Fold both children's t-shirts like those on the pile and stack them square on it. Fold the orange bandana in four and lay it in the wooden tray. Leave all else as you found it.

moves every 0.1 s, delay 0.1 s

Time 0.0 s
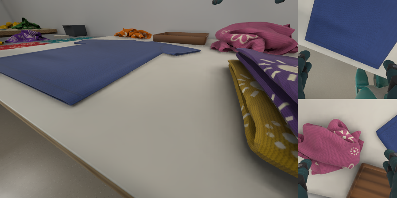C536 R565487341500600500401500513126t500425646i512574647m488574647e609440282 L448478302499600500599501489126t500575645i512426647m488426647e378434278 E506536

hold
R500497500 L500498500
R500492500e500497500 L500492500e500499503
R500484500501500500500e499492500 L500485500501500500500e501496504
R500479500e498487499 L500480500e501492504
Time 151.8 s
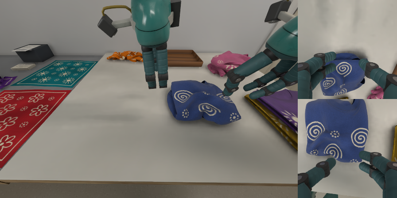C542 R552536295493596526600506507041t500470646i512529647m488529647e626471253 L507532306514596524499476597040t500529646i512472647m488472647e425461287 E500542

R504500500499516506500 L505503496501500500500
R504500499499516506500 L505503495501500500500
R503500499499517506500 L505502495502500500500
R503500499499517505500 L505502495
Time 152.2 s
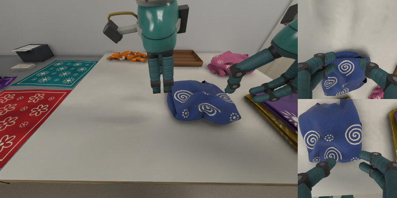C542 R554536295490596527597515482041t500470646i512529647m488529647e628472249 L509534304514595526499474596040t500529646i512472647m488472647e428462287 E500542

R504500499499516505500 L505502496501500500500
R504500500499516506500 L505503496501500500500
R504501499498516506500 L505503496501500500500
R504501499498516505500 L504503495501500500500
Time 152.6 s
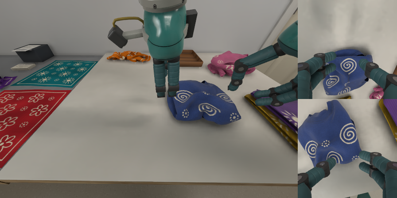C542 R556536294489595528588523458041t500470646i512529647m488529647e629472247 L512535302514595528499472596040t500529646i512472647m488472647e430463288 E500542

R503500499499516505500 L504503495501500500500
R503501499499516506500 L504503496
R503501500499516506500 L505502496501500500500
R503501500499517505500 L505502495
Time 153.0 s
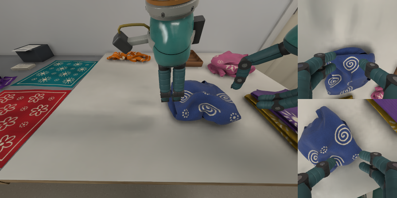C542 R557536294488595529572529437041t500470646i512529647m488529647e631473244 L513536300514594529499470595040t500529646i512472647m488472647e432464288 E500542

R503501499499517505500 L504503495501500500500
R503501499499516506500e503498495 L504503496
R502501500499516506500 L505502495501500500500
R502502500499516506500 L505502495
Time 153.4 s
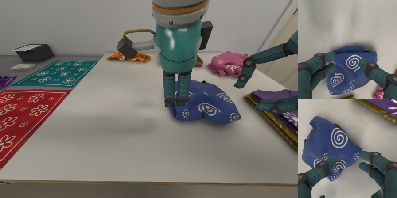C542 R559537294487594531551533421041t500470646i512529647m488529647e632473242 L515537298514594531499469595040t500529646i512472647m488472647e434465288 E500542

R502502499499516505500 L504502496501500500500
R503502499499516505500 L504503496501500500500
R502502500499516506500 L504503496501500500500
R502503500499517506500 L504503495501500500500
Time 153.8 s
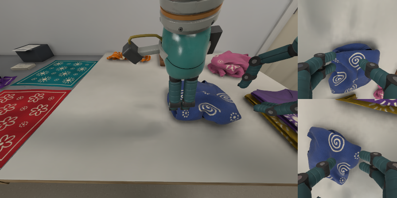C542 R560537294487594533527535410041t500470646i512529647m488529647e633474240 L517538296514594532499467595040t500529646i512472647m488472647e437466288 E500542

R502502500499515505500 L504502496501500500500
R501501500499509503500 L502501498
hold
hold
